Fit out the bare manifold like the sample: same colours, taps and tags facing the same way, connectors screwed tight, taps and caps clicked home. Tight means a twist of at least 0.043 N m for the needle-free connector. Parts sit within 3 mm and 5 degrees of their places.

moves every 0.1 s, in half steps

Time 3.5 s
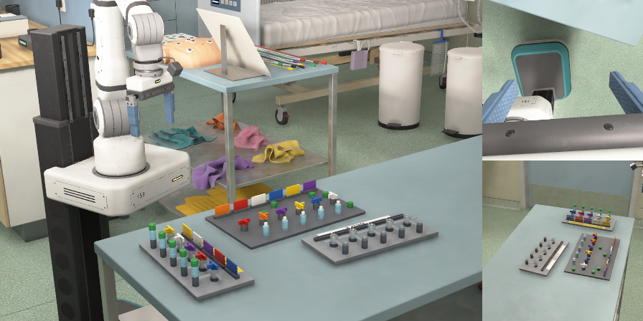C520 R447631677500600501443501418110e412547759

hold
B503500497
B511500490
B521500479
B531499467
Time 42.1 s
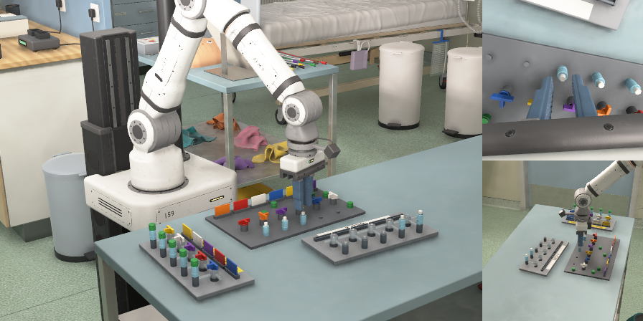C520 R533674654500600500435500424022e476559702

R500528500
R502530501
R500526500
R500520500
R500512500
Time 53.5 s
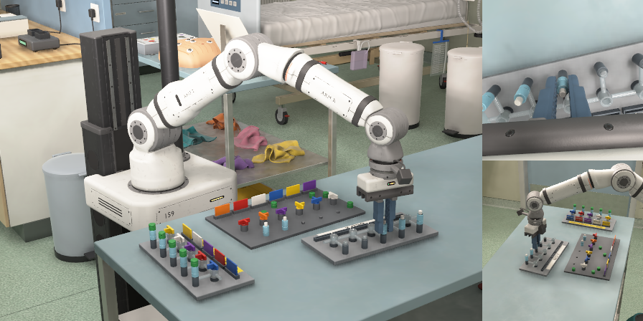C520 R575676625500600500404500474013e504591681

R499498502500600500500
R499498502501600498500
R499498502501602498500
R500498500501602498500
R502498501501600498500
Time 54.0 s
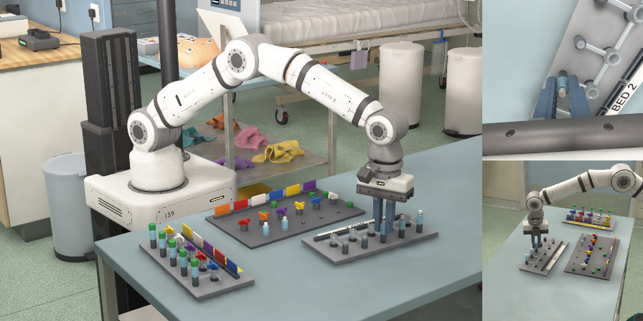C520 R574676625500600500422500562013e504591681

R502498501501600498500
R502498501501598498500
R502496501499588497500
R502496501499574497500
R502496501500558500500
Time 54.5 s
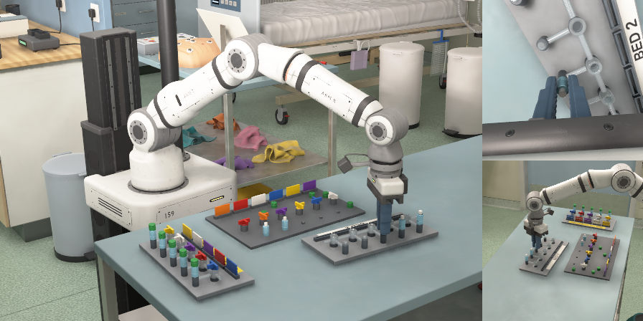C520 R574676625500600500493500600013e504591681

R502496501500542500500
R500496500498524499500
hold
hold
hold
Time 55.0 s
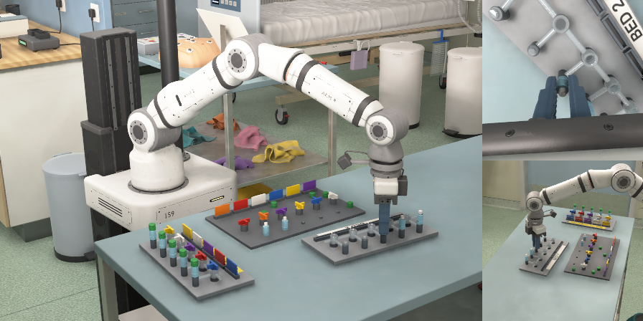C520 R575676625500600500513500599013e504591681

hold
R500494500
hold
R498492499
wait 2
R498492499500508500500
R498492499500514500500
hold
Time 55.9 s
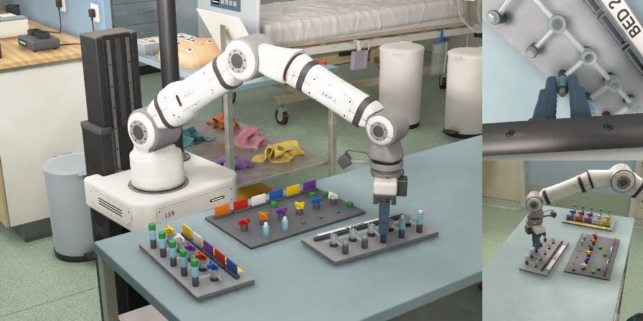C520 R575676625500600501518500598013e504591681

R500492500498504499500
hold
hold
R499498502500500500500
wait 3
R499498502500500500510
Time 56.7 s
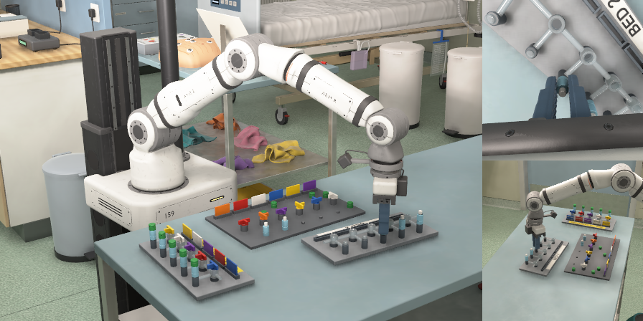C520 R575676625500600500520500598013e505591681

R499498502500500500509
hold
hold
R498500499
R498476499
